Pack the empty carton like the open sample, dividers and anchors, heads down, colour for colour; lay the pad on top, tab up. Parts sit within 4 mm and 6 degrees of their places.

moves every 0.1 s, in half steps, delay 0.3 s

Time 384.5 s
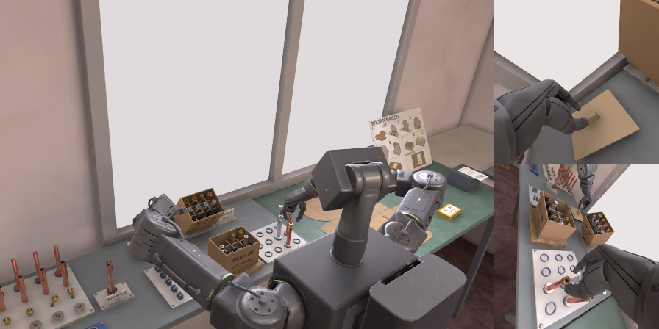C528 R554704552500600500401500511013t513522605i513557605m505537562r492534555l482532550e646651524 L435719539494599508568510428008t513476605i513446606m506464563r492466556l482467550e460651447

R498516496
hold
hold
Rt500503500i500498500
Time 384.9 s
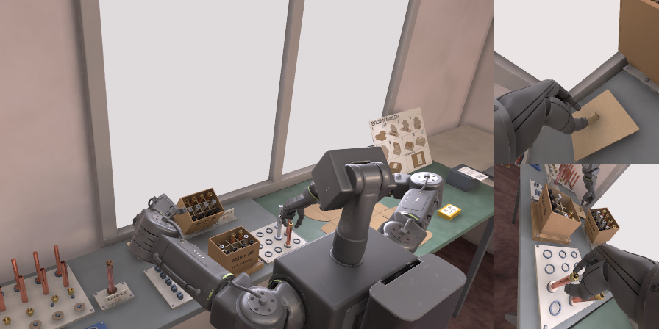C528 R554710553500600500401500511013t513522605i513557605m505537562r492534555l482532550e645652525 L435719539494599508568510428008t513476605i513446606m506464563r492466556l482467550e460651447

Rt500506500i500496500
hold
Rt500505500i500496500
Rt500505500i500496500
Rt500505500i500496500
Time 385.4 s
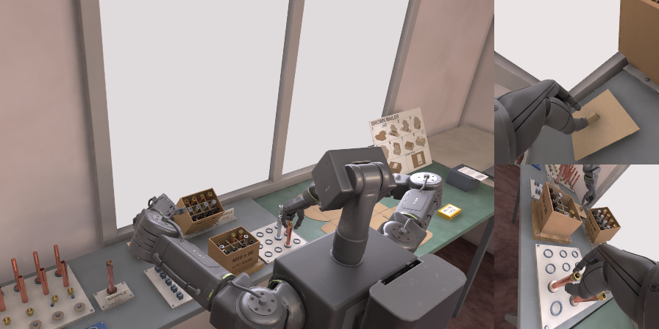C528 R554711552500600500401500511009t513524605i513556605m505537562r492534555l482532550e645652525 L435719539494599508568510428008t513476605i513446606m506464563r492466556l482467551e460651447

Rt500501499i500499500
Rt500505498i501495498m500500499
Rt500510496i501490496m500500497r500500497l501501498
Ri501491497
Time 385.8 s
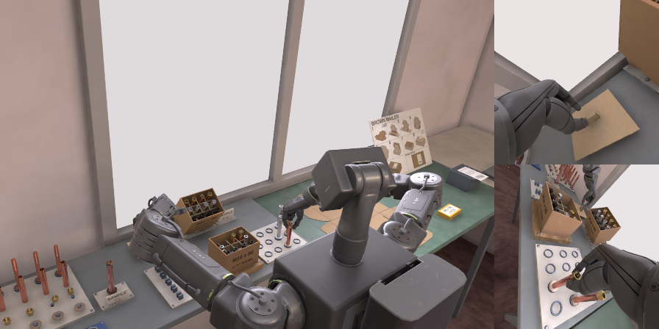C528 R554711552500600500401500511003t513529605i513552606m505537562r492534555l482532550e645652525 L435719539494599508568510428008t513476605i513446606m506464563r492466556l482467550e460651447

R500494498t501510497m500500497l501500498
R500480498m500500497r500500498l500500498
R500458498t501509497r500500498l500500498
R500422496m500500497r500500498l500500498
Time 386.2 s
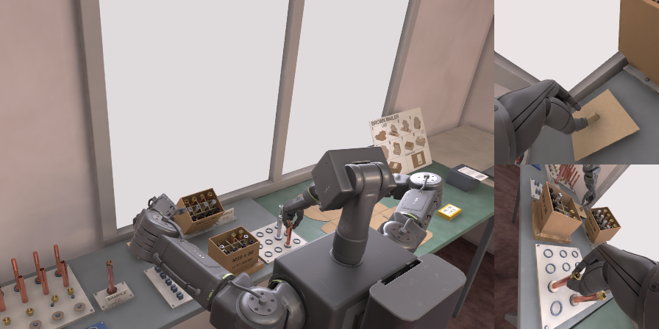C528 R554711553500600500401500511001t513530604i513551605m505537560r492534553l482533548e645652525 L435719539494599508568510428008t513476605i513446606m506464563r492466556l482467550e460651447

R496392494
R485378489500498500500m500500498r500500498l500500498e490464503
R469382484500494500500m500500498r500500498
R440410472500488500500
